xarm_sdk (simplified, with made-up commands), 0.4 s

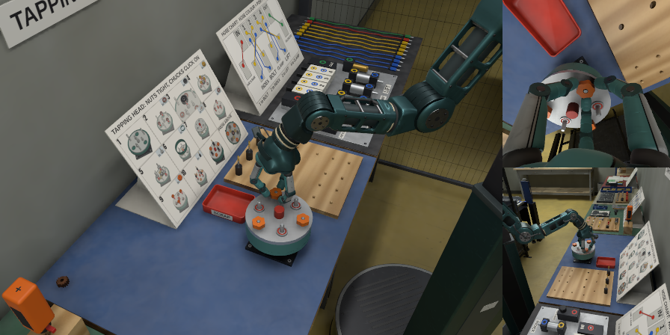R 135 483 97, 0 0 -100, -30 -95 0, 30, tips 0 -23 153, 20 12 153, -20 12 153. Base. Camera -535 771 846, 70 -23 -68, -32 -95 -1
arm.set_servo_cartesian([135.5, 482.9, 96.9, -179.9, 0.1, -17.5])
arm.set_gripper_position(173)
arm.move_thumb(0.0, -22.9, 152.9)
arm.move_index(20.4, 11.8, 152.6)
arm.move_middle(-20.4, 11.8, 152.8)
base.move(0.0, 0.0, 0.0)

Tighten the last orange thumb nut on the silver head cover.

arm.set_servo_cartesian([135.6, 482.5, 95.7, -180.3, 0.0, -34.7])
arm.set_gripper_position(56)
arm.move_thumb(0.0, -11.6, 148.2)
arm.move_index(7.5, 4.2, 146.3)
arm.move_middle(-7.4, 4.4, 146.5)
